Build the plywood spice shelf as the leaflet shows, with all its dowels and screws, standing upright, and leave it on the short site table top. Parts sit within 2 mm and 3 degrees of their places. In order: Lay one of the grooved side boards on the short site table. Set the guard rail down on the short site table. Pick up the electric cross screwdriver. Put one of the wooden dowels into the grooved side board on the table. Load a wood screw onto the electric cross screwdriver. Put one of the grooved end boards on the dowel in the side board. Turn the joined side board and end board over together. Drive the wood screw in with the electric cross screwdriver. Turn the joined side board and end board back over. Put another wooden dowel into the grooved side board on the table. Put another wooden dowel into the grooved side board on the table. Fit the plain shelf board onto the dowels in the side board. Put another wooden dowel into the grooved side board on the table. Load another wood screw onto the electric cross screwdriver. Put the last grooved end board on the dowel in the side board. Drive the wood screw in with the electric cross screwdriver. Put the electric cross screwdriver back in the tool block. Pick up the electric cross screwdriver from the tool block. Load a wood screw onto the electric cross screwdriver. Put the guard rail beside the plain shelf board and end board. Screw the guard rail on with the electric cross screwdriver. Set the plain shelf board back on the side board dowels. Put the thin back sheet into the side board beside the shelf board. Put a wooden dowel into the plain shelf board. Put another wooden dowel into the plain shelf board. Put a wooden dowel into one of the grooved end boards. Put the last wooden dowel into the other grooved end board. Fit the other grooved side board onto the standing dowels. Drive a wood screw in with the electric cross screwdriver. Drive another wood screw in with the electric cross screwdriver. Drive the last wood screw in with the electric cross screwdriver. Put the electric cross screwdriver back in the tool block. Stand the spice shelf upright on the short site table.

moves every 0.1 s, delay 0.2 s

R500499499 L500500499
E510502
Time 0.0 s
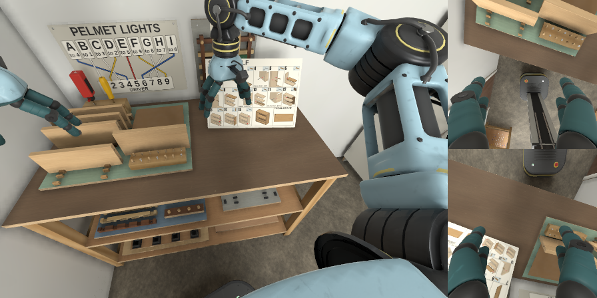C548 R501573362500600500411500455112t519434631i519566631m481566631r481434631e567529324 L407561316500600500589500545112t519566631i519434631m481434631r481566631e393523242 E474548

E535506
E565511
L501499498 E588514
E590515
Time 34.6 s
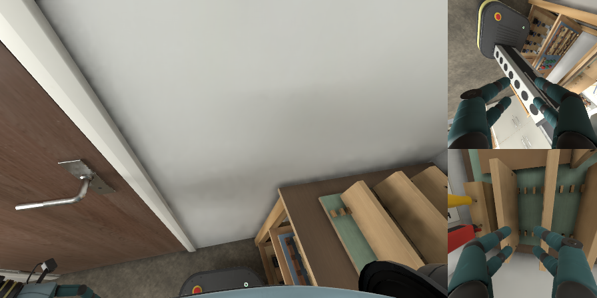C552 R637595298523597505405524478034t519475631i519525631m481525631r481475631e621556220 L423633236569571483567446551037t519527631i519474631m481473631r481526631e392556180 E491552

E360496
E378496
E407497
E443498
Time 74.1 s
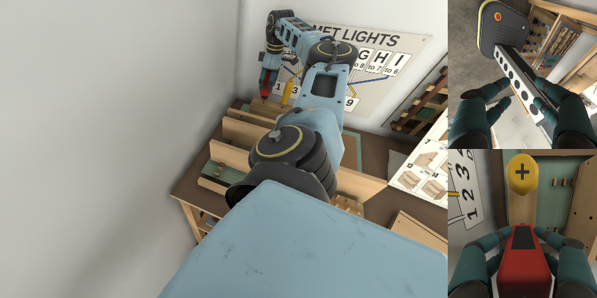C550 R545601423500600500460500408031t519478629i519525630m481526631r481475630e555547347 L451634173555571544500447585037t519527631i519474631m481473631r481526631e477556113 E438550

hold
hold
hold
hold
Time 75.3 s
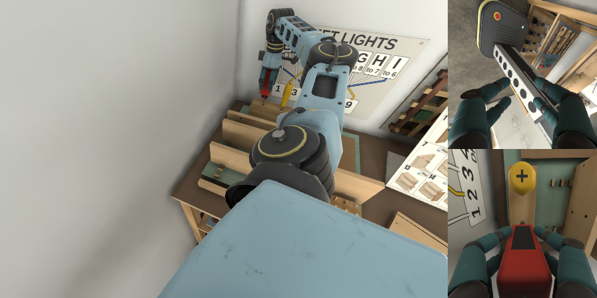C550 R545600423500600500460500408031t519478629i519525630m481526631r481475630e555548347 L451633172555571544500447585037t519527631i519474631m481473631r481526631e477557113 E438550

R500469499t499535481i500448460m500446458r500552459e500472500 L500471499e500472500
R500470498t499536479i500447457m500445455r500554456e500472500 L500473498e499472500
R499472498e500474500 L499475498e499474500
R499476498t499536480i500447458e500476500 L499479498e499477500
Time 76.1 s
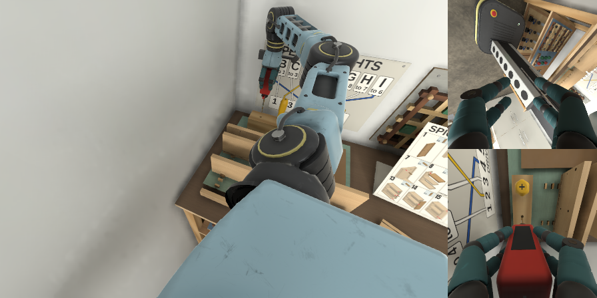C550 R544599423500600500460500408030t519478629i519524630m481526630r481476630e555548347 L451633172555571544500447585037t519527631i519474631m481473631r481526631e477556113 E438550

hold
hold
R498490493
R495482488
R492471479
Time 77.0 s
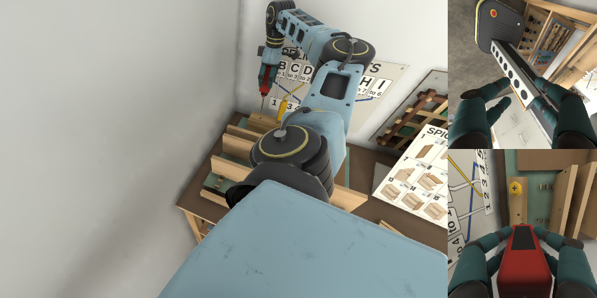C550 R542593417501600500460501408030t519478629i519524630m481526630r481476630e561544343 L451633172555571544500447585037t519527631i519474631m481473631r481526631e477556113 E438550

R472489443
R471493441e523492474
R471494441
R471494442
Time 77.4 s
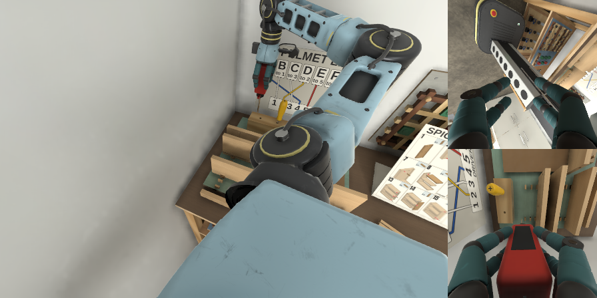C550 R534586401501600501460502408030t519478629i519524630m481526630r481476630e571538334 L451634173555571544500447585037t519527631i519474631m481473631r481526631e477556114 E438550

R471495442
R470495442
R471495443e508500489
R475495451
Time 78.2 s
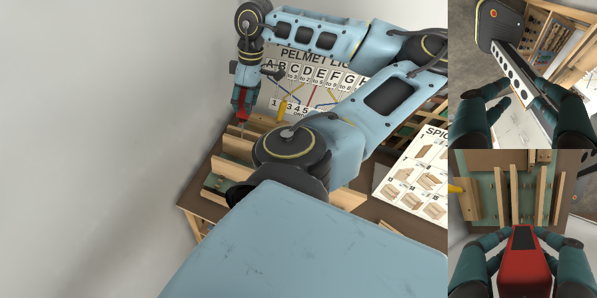C550 R516583364501600501460502408030t519478629i519524630m481526630r481476630e579535323 L451634173555571544500446584037t519527631i519474631m481473631r481526631e477556114 E438550

hold
hold
Rt499535481i500447457m500445454
R499499499
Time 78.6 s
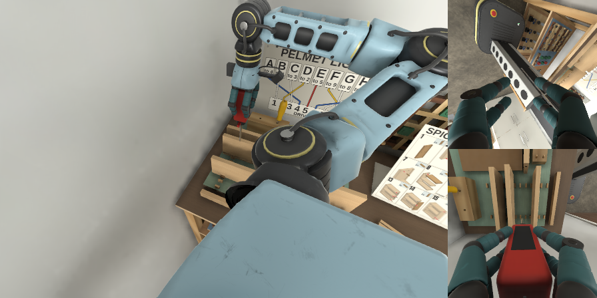C550 R514583362501600500460500408030t519478629i519524630m481526630r481476630e579535323 L451634173555571544500446584037t519527631i519474631m481473631r481526631e477556114 E438550

R499500499
hold
hold
hold
hold
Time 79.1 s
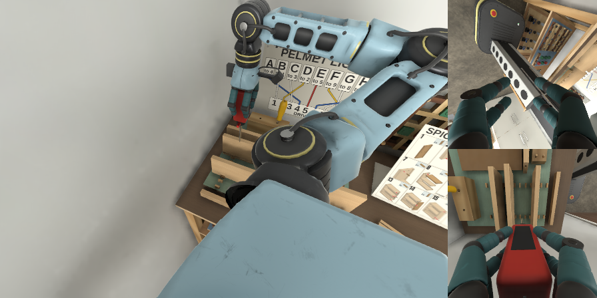C550 R514583362500600500460500408030t519478629i519524630m481526630r481476630e579535323 L451634173555571545500446584037t519527631i519474631m481473631r481526631e477556114 E438550

B494500495
B484500486
B473501475
B463501466
B453502458
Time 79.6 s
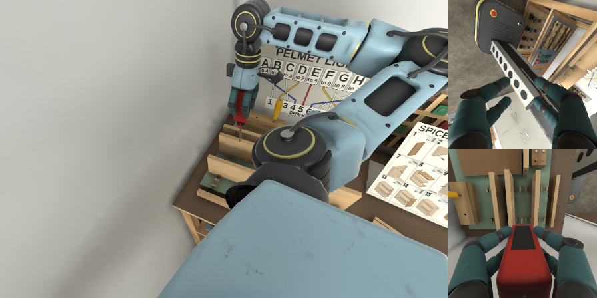C550 R515584361501600500460500408030t519478629i519524630m481526630r481476630e579535323 L452634172555570544500447585037t519527631i519474631m481473631r481526631e478556113 E438550

B445502452
B440503447
B438503444
B437504442
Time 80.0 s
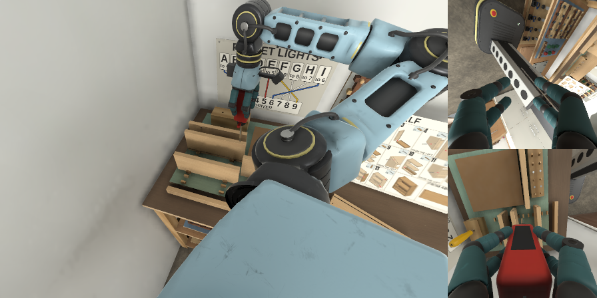C550 R514583362500600500460500408030t519478629i519524630m481526630r481476630e575535325 L451634172555571544500447585037t519527631i519474631m481473631r481526631e477556114 E438550

B438504444
B441503447
B447502452
B455502458
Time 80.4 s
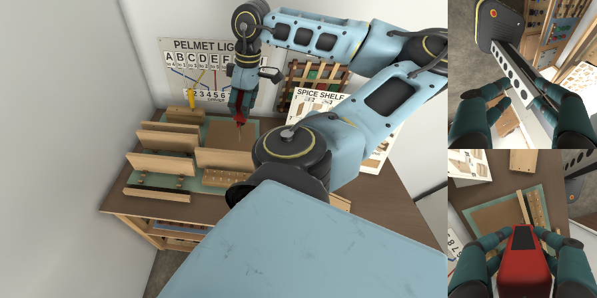C550 R514583362500600500460500408030t519478629i519524630m481526630r481476630e574535326 L451634173555571544500447585037t519527631i519474631m481473631r481526631e475556114 E438550

B464502467
B474501477
B485500487
B495500493
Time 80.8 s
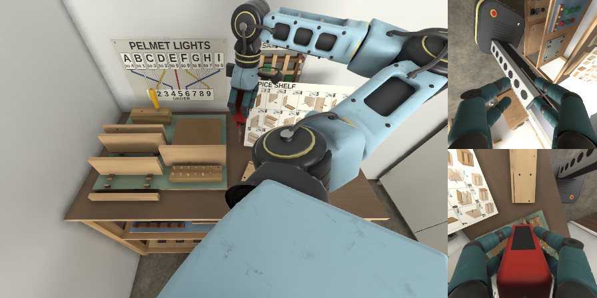C550 R514583362500600500460500408030t519478629i519524630m481526630r481476630e576535325 L450634173555571545501446584037t519527631i519474631m481473631r481526631e475556115 E438550

Rt499535482r500553455 B501499490
B503498480
B504498468
B505498457
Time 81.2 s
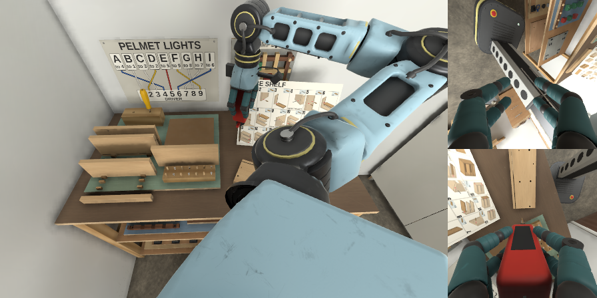C550 R514583362500600500460500408030t519478629i519524630m481526630r481476630e579535324 L451634173555571545500446584037t519527631i519474631m481473631r481526631e476556114 E438550

B506497447
B507496438
B507495431
B508495425
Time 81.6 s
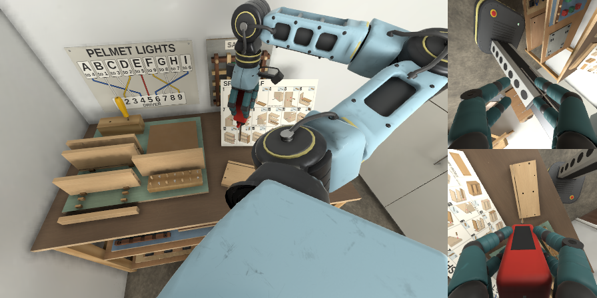C550 R514583362500600500460500408030t519478629i519524630m481526630r481476630e579535323 L451634173555571545500446584037t519527631i519474631m481473631r481526631e476556114 E438550

B508495422
B508495420
B508495420
B509495421
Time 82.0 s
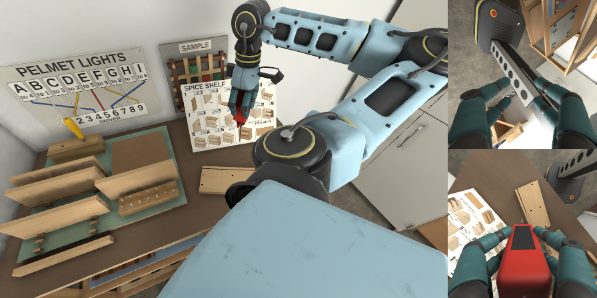C550 R514583362500600500460500408030t519478629i519524630m481526630r481476630e577535325 L451634173555571544500447584037t519527631i519474631m481473631r481526631e480556112 E438550

B508495425
B507496431
B507496438
B506497446
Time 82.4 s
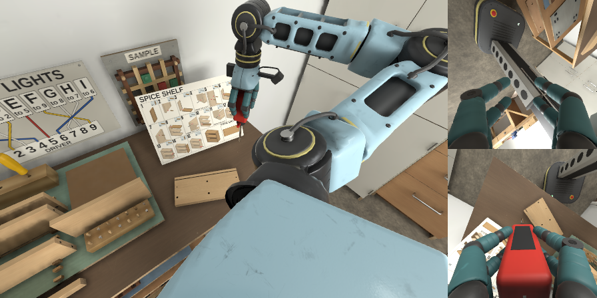C550 R514583362500600500460500408030t519478629i519524630m481526630r481476630e577535324 L451634173555571544500446584037t519527631i519474631m481473631r481526631e480556112 E438550

B505497455
B503498466
B502499478
B501500490
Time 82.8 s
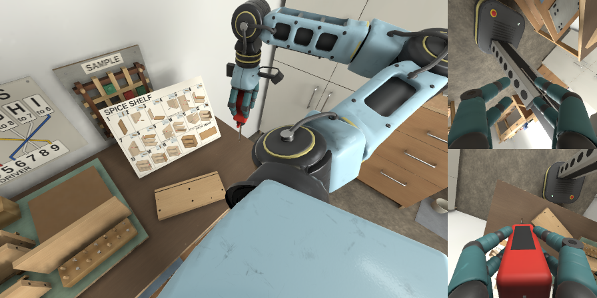C550 R514583362500600500460500408030t519478629i519524630m481526630r481476630e579535323 L451634173555571544500447585037t519527631i519474631m481473631r481526631e477556114 E438550

hold
hold
Rt499534483m501445453
R500499500
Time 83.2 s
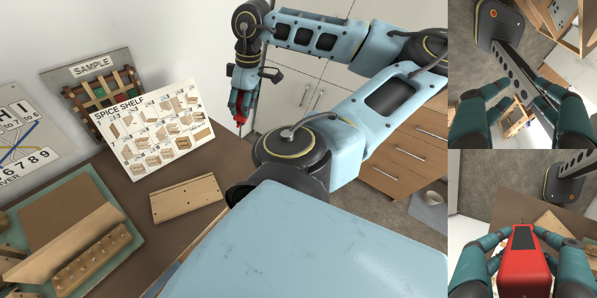C550 R514583362500600500460500408030t519478629i519524630m481526630r481476630e579535323 L451634173555571544500446584037t519527631i519474631m481473631r481526631e477556114 E438550

hold
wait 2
E505500
E524501
E554502
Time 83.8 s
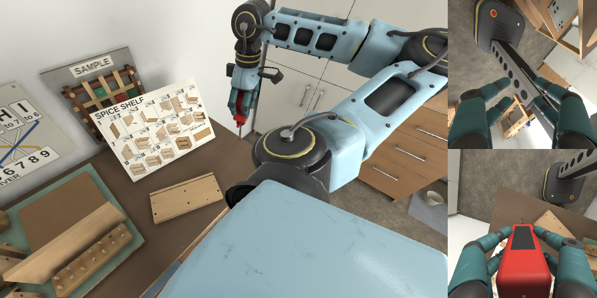C550 R514583362500600500460500408030t519478629i519524630m481526630r481475630e579535323 L451634173555571544500446584037t519527631i519474631m481473631r481526631e477556114 E438550

E588503
E618503
E637504
E645505
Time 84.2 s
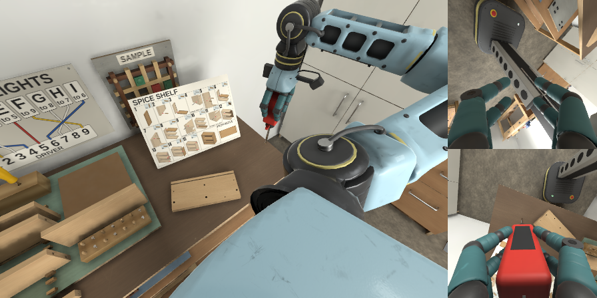C550 R544583355500600500440500420030t519478629i519524630m481526630r481475630e599535302 L438634186564571530520446582037t519527631i519474631m481473631r481526631e449556123 E452551

E639505
E620504
E589503
E553501
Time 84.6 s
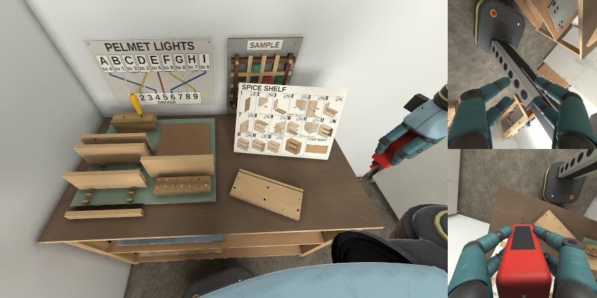C552 R606583309500600500405500468030t519478629i519524630m481526630r481475630e621535235 L423633229570571489563446556037t519527631i519474631m481473631r481526631e397556171 E486552

hold
hold
hold
hold
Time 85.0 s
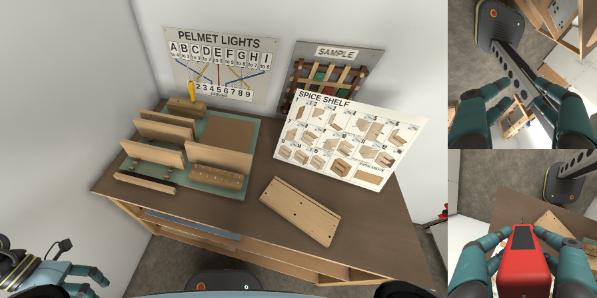C552 R621583282500600500400500492030t519478629i519524630m481526630r481475630e618535206 L425633248565571473575446540037t519527631i519474631m481473631r481526631e385556198 E500552

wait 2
R489500504500497500500
R477502509500494500500
R460505517500489500500
R448508523500486500500
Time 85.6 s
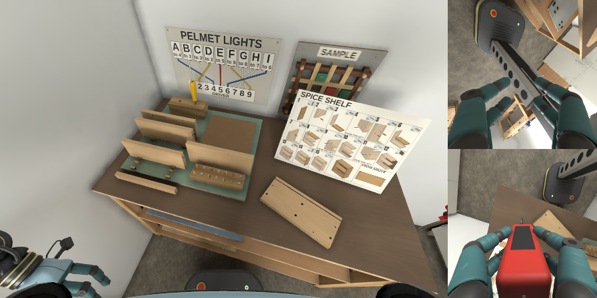C552 R620583282500600500400500491030t519478629i519524630m481526630r481475630e618535206 L425633249565571472575446539037t519527631i519474631m481473631r481526631e385556198 E500552

R441509526500484501500t499534484i501448457m501446453r501554454
R438509527500483501500
R438509527500483501500
R438510526501483501500
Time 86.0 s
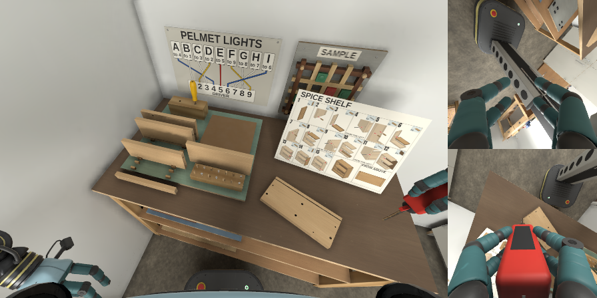C552 R605586288501600499403501477030t519478629i519524630m481526630r481475630e622536215 L425633248565571472575446539037t519527631i519474631m481473631r481526631e385555198 E500552

R438510526501483502500
R438509527501483502500
R437509527500483501500e492542582
R437509527500483501500
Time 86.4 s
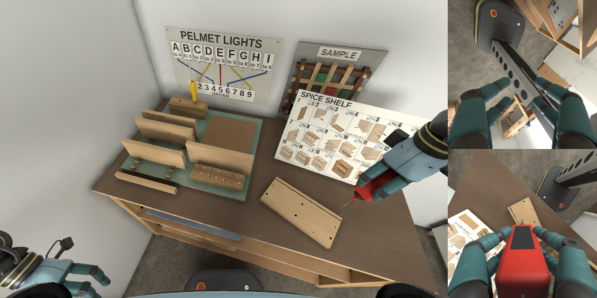C552 R582590299500600500410500455030t519478630i519524630m481526630r481475630e628544236 L425633248565571472575447539037t519527631i519474631m481473631r481526631e385555198 E500552

R437509526501483501500
R437509526501483501500e464525570
R437509525501483501500e463510562
R438509525501483501500e460500556
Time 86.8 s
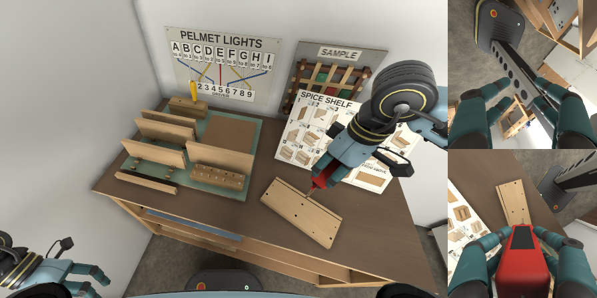C552 R560593308500600499421499438030t519477630i519524630m481526630r481475630e622558264 L425633248565571472575447539037t519527631i519474631m481473631r481526631e385555198 E500552

R439508525501483501500e459491550
R439508525501483501500e454494546
R439509526501483501500e449497542
R439509526501483501500
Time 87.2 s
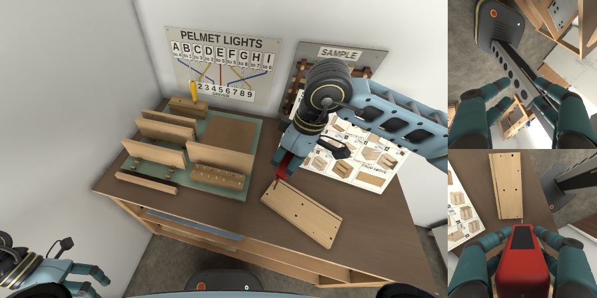C552 R539597317499600498435498424030t519477630i519524630m481526630r481475630e608561285 L425633248565571472575446539037t519527631i519474631m481473631r481526631e385555198 E500552

R439509526501483501500
R440509526502483502500
R440509526502483502500
R442510525502484502500
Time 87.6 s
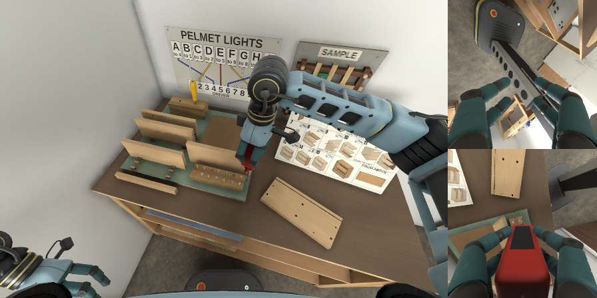C552 R520600325500600498450498413030t519477630i519524630m481526630r481475630e590560298 L425633248565571472575446539037t519527631i519474631m481473631r481526631e385555198 E500552

R450514522501486501500
R462519516501489501500
R479520510
R492518504
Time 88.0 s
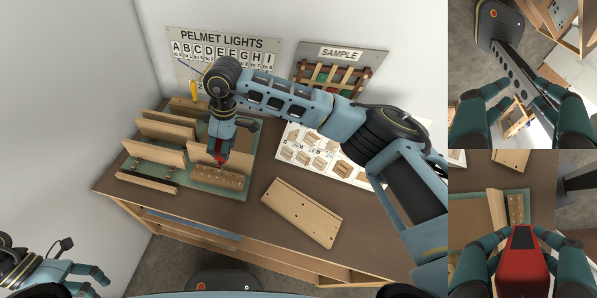C552 R499604333499600498468498405030t519477630i519524630m481526630r481475630e570560305 L425633248565571472575446539037t519527631i519474631m481473631r481526631e386555197 E500552

R500511501
hold
hold
hold
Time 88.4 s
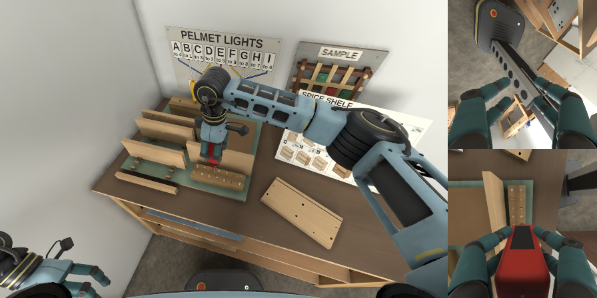C552 R494611336499600498473498404030t519477630i519524630m481526630r481475630e564562305 L425633248565571472575446539037t519527631i519474631m481473631r481526631e386555197 E500552

hold
hold
R503498499
R504498498
hold
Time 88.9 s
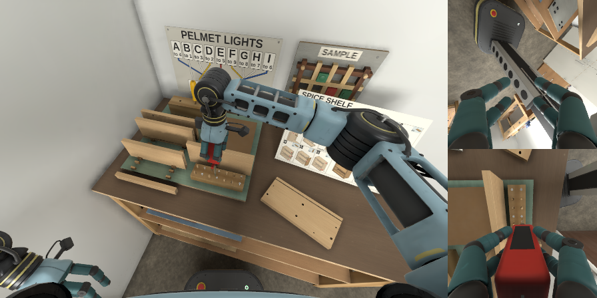C552 R494611336499600499473498404030t519477630i519524630m481526630r481475630e564562305 L425633248565570472575446539037t519527631i519474631m481473631r481526631e386555197 E500552

hold
hold
R501501499
R501503499501500500500
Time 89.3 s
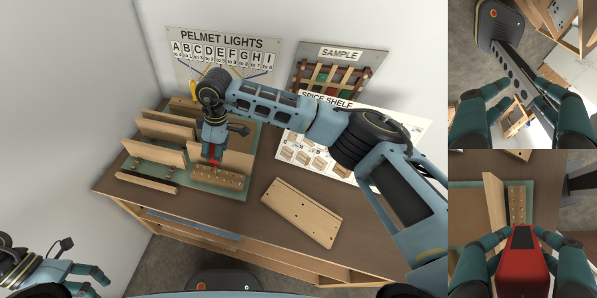C552 R494611336498600499473498404030t519477630i519524630m481526630r481475630e565562305 L425633248565570472575446539037t519527631i519474631m481473631r481526631e386555197 E500552

R501506499501499499500
R501507499502499499500
R501507499501500499500
R501505499
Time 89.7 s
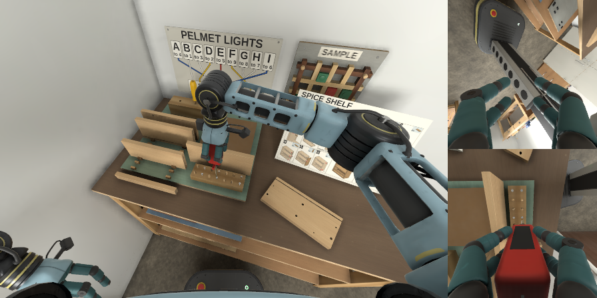C552 R494613336499600499474499404030t519477630i519524630m481526630r481475630e565563305 L425633248565571472575446539037t519527631i519474631m481473631r481526631e386555197 E500552

R501503499
R501502499
hold
hold
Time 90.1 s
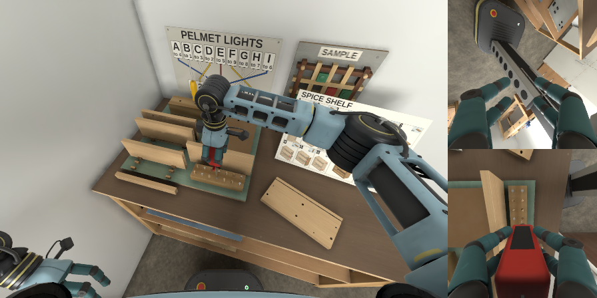C552 R494615336500600500473500404030t519477630i519524630m481526630r481475630e564564305 L425633248565570472575446539037t519527631i519474631m481473631r481526631e386555197 E500552

R501501499
hold
hold
hold
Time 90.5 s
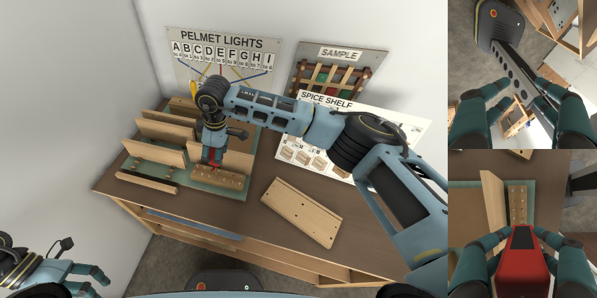C552 R494615336500600500473500404030t519477630i519524630m481526630r481475630e564564305 L425633248565571472575446539037t519527631i519474631m481473631r481526631e386555198 E500552

R501498499
R501494499t499535483i501448458m501446454r501554454
R501488499
R501482499
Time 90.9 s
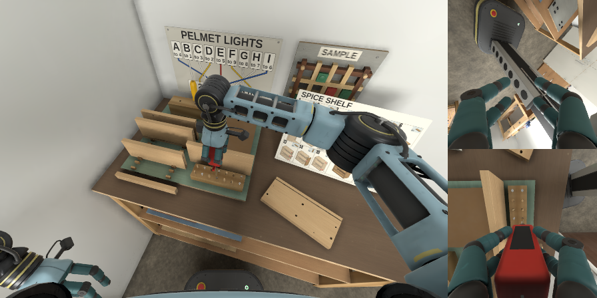C552 R494615336500600500473500404030t519477630i519524630m481526630r481475630e564564305 L425633248565571472575446539037t519527631i519474631m481473631r481526631e386555198 E500552

R501477498
R501476498i501448457m501446453r501554453
R501476498
R501479499
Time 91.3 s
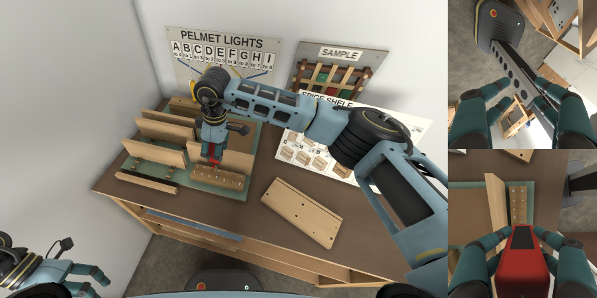C552 R494609336500600500473500404030t519477630i519524630m481526630r481475630e564562305 L425633248565570472575446539037t519527631i519474631m481473631r481526631e386555197 E500552

R501486499
R501492499
hold
Ri501448458m501446454r501553454
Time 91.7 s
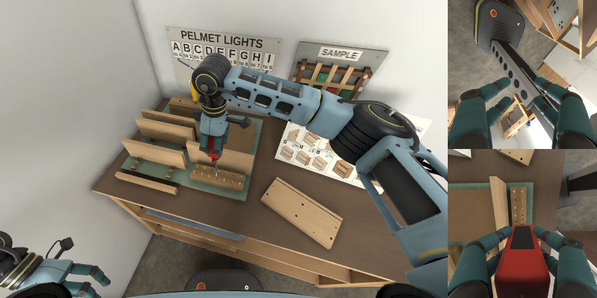C552 R494604336500600500473500404030t519477630i519524630m481526630r481475630e564559305 L425633248565570472575446539037t519527631i519474631m481473631r481526631e386555197 E500552

Ri501448458m501446454r501553454
R503498498i501448457m501446453r501554453
R510493496502501500500i501448457m501446453r501554453
R521487493503502500500i501448457m501446453r501553453
R536479489505504501500i501448458m501446454r501553453
R548474485506505502500
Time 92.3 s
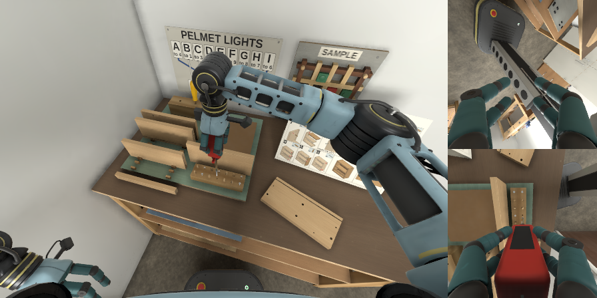C552 R495603336500600500473500404030t519477630i519524630m481526630r481475630e565558305 L425633248565570472575446539037t519527631i519474631m481473631r481526631e386555197 E500552

R555470483507506502500e555486486
R557468483506506501500e557480481
R557468483506506501500e554480477
R557468482506506501500e552484472
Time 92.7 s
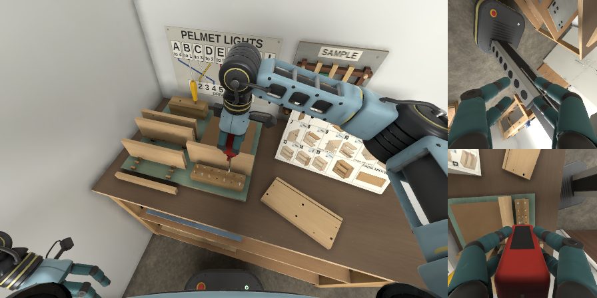C552 R509595332498600508468507406030t519477630i519524630m481526630r481475630e581556302 L425633248565570472575446539037t519527631i519474631m481473631r481526631e386555197 E500552

R557468482506506501500
R557468482506507501500
R557469483507507501500
R557469483507506501500
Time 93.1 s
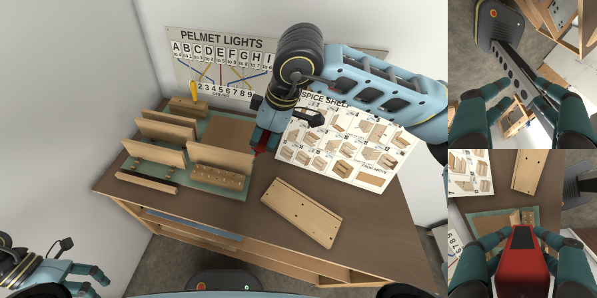C552 R528584327497599517461514409030t519477630i519524630m481526630r481475630e600550293 L425633248565570472575446539037t519527631i519474631m481473631r481526631e385555198 E500552

R557468483507506501500
R557468482506506501500
R557468482506507501500
R557468482506507501500
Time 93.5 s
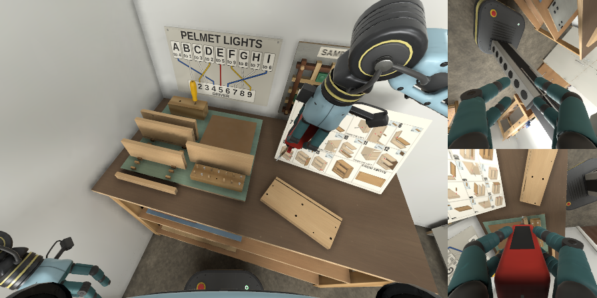C552 R547574322496597526454521414030t519477630i519524630m481526630r481475630e615548279 L425634248565570472575446539037t519527631i519474631m481473631r481526631e385555198 E500552

R556468483507507501500
R556468483507506501500
R556468483507506501500
R557468482507506501500
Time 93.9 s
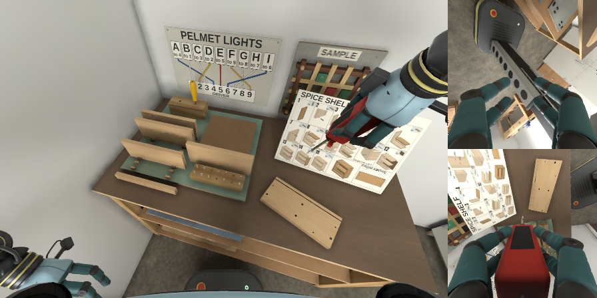C552 R567563316497594533447527420030t519477630i519524630m481526630r481475630e624546260 L425633248565570472575446539037t519527631i519474631m481473631r481526631e385556198 E500552

R557468482507507501500
R555469483507507500500
R547473485506506500500
R536479489505504500500i501448458m501446454r501553453
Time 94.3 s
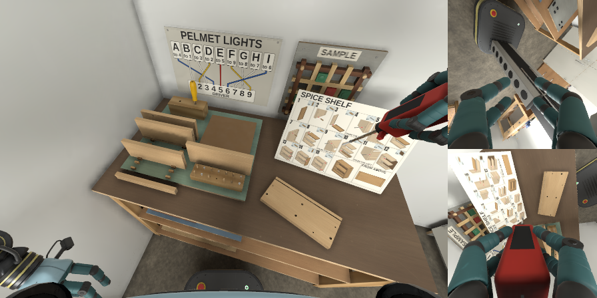C552 R586552311498591541441532426030t519478630i519524630m481526630r481475630e628546241 L425633248565571472575446539037t519527631i519474631m481473631r481526631e385556198 E500552

R521487493i501448458m501446454r501553453
R510493497i501448458m501446454r501553453
Ri501448458m501446454r501553453
R500499499500501500500i501448458m501446454r501553453
